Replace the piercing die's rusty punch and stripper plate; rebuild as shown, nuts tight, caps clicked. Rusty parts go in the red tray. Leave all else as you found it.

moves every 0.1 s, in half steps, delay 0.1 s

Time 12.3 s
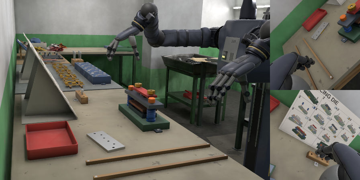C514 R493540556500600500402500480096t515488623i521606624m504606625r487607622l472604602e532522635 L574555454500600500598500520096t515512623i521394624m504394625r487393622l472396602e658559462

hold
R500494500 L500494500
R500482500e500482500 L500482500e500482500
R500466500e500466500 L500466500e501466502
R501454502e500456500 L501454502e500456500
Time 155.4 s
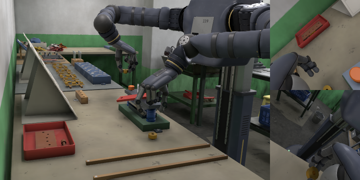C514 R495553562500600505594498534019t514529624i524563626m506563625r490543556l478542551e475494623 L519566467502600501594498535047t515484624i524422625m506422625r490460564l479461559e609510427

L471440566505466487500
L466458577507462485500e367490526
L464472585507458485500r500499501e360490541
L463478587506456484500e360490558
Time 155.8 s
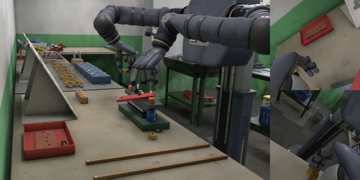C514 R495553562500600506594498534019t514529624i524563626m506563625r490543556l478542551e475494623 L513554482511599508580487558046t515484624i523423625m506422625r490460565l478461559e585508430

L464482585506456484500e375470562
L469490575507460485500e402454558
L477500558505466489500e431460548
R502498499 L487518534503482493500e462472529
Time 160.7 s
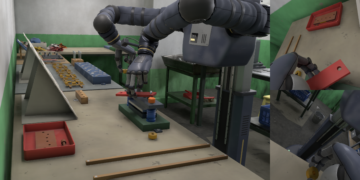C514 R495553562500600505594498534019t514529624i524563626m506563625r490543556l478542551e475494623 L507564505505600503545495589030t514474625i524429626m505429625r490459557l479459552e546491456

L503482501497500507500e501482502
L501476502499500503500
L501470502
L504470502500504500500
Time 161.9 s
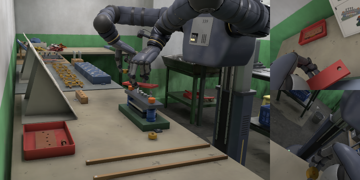C514 R495553562500600505594498534019t514529624i524563626m506563625r490543556l478542551e475494623 L511556508501600501572498569030t514474625i523429626m505429625r490458556l478458551e551483451

L512498511501532502500e520496484
L511498512501532502500e521496481
L512500511500532500500e519496485
L511502509500524500500
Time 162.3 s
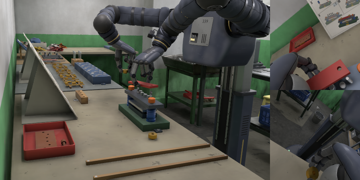C514 R495553562500600505594498534019t514529624i524563626m506563625r490543556l478542551e475494623 L513556510501600501587499549030t514474625i523429626m505429625r490458556l478458551e555482448

L506504505500514500500
L502504503502508499500
L501500502
hold
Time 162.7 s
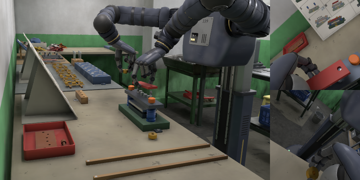C514 R495553562500600505594498534019t514529624i524563626m506563625r490543556l478542551e475494623 L515557512501600501593498537030t514474625i523429626m505429625r490458556l478458551e557483446

hold
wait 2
L498498501
hold
hold
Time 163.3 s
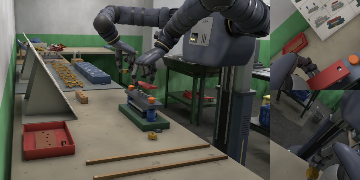C514 R495553562500600505594498534019t514529624i524563626m506563625r490543556l478542551e475494623 L514557512501600501593498537030t514474625i523429626m505429625r490458556l478458551e557483446

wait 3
L503496501499500503500
hold
L500498500501500502500
hold
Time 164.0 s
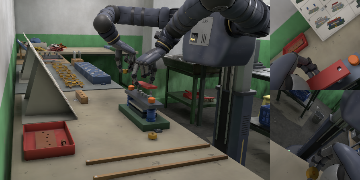C514 R495553562500600505594498534019t514529624i524563626m506563625r490543556l478542551e475494623 L515557512500600501593499537030t514474625i523429626m505429625r490458556l478458551e557483446

L502498499501500502500
hold
L502498499501500502500
hold
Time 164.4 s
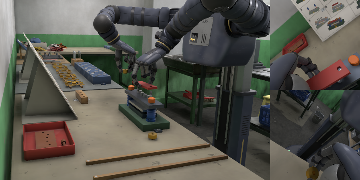C514 R495553562500600505594498534019t514529624i524563626m506563625r490543556l478542551e475494623 L515557512499600502593500536030t514474625i523429626m505429625r490458556l478458551e558483445

hold
L501498502501500502500
Lt503466486i498519494r500499499
L502498499501500502500
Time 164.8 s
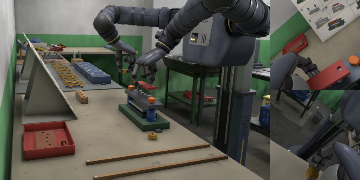C514 R495553562500600505594498534019t514529624i524563626m506563625r490543556l478542551e475494623 L515557512498600503593500537030t514474625i523429626m505429625r490458556l478458551e558484445

hold
L502498499501500502500
hold
L501498502499500503500
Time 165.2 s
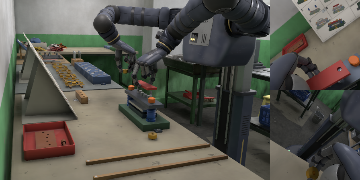C514 R495553562500600505594498534019t514529624i524563626m506563625r490543556l478542551e475494623 L515557512497600504593501537030t513474624i523430625m505429625r490457556l478458551e559484444

L501498502
L501498502501500502500
L502498499
L502498499501500502500
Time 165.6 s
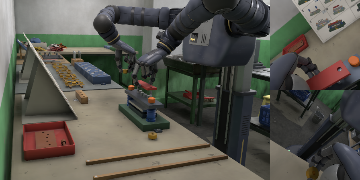C514 R495553562500600505594498534019t514529624i524563626m506563625r490543556l478542551e475494623 L515557512496600504593502537030t513474624i523430625m505429625r490457556l478458551e559485444

L502500499
hold
L500502500
L501506502
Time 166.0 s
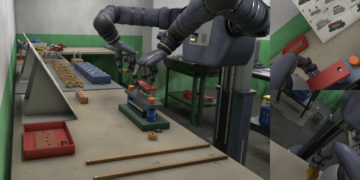C514 R495553562500600505594498534019t514529624i524563626m506563625r490543556l478542551e475494623 L515558512495600505593503537030t513474624i523430625m505429625r490457556l478458551e559485444

L501510502
L500510500
L500508500501500502500
Rt502517495i498488496m501495498 L500508500
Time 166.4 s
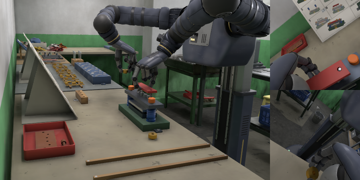C514 R495553562500600505594498534019t514529624i524563626m506563625r490543556l478542551e475494623 L515560512495600505593503537030t513474624i523430625m505429625r490457556l478458551e559487444

L502510499
L500510500t505465487
L500508500e496502505
L501508502e495500506
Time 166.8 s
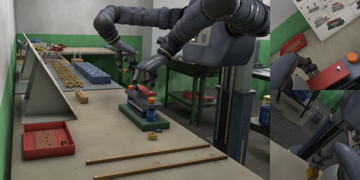C514 R495553562500600505594498534019t514529624i524563626m507563625r490543556l478542551e475494623 L515563512495600505593503537030t513474625i523430625m505429625r490457556l478458551e558489444

L501506502
hold
hold
L500502500t504473491i499514496m500513495
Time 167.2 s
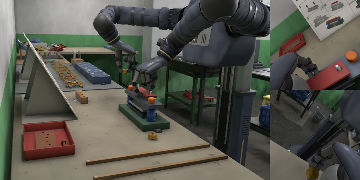C514 R495553562500600505594498534019t514529624i524563626m507563625r490543556l478542551e475494623 L515564512495600505593503537030t514474625i523430625m505429625r490457556l478458551e558489444

Lt501491498i500505499m500505499
L502502499t500501500i500499500m500499500
L500502500t500502500i500498500m500498500
Lt500502500i500497500m500497500
L500498500t500503500i500496500m500496500
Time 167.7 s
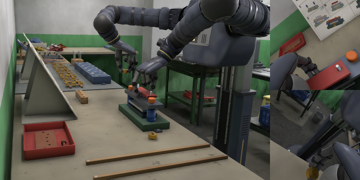C514 R495553562500600505594498534019t514529624i524563626m507563625r490543556l478542551e475494623 L515564512495600505593503537034t514477625i524428625m506428625r490457556l478458551e558490444

L500476500t501510499i500492500m500493500r500502504l500502504
L502450496t501507500i500496500m500496500r500501503l500501503
L504436478t501504500i500499500m500499500r500502506l501502506e539450483
L507438454499502498500t501500500l500500503
